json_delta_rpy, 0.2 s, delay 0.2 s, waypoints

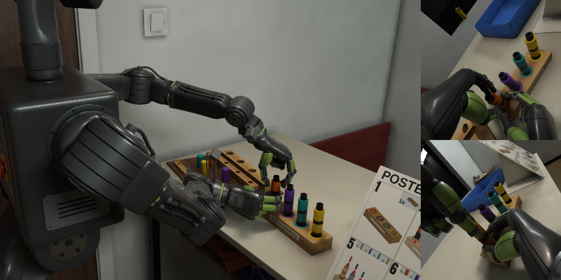R 594 18 822, 96 0 -28, 0 -100 0, 17, tips 15 30 124, 22 62 124, 5 62 125, -10 43 56, -22 42 51. L 600 21 867, 0 0 -100, -85 52 0, 29, tips 16 -25 124, 24 -68 125, 6 -70 125, -10 -41 60, -22 -40 54. Base. Camera -164 -784 1405, 53 77 -36, 83 -56 2

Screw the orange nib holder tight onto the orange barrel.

{"right": {"position": {"x": -0.1, "y": 0.2, "z": -0.4}, "rotation": {"roll": 0.2, "pitch": 0.0, "yaw": -0.2}, "grip": 0.02, "thumb": {"thumb_x": 1.0, "thumb_y": 30.0, "thumb_z": -11.0}, "index": {"index_x": -0.4, "index_y": -14.5, "index_z": -5.4}, "middle": {"middle_x": 0.0, "middle_y": -15.9, "middle_z": -7.3}, "ring": {"ring_x": -0.2, "ring_y": 0.3, "ring_z": -0.1}, "little": {"little_x": 0.5, "little_y": -0.4, "little_z": 0.3}}, "left": {"position": {"x": 0.1, "y": -2.3, "z": -0.2}, "rotation": {"roll": 0.0, "pitch": 0.2, "yaw": 43.2}, "grip": 0.31, "thumb": {"thumb_x": -0.3, "thumb_y": 0.2, "thumb_z": 0.0}, "index": {"index_x": -0.3, "index_y": -0.6, "index_z": 0.0}, "middle": {"middle_x": 0.0, "middle_y": -0.1, "middle_z": 0.0}, "ring": {"ring_x": 0.0, "ring_y": 1.3, "ring_z": 4.7}, "little": {"little_x": -0.1, "little_y": 0.3, "little_z": 3.4}}, "base": {"forward": 0.0, "left": 0.1, "turn_left": 0.0}}
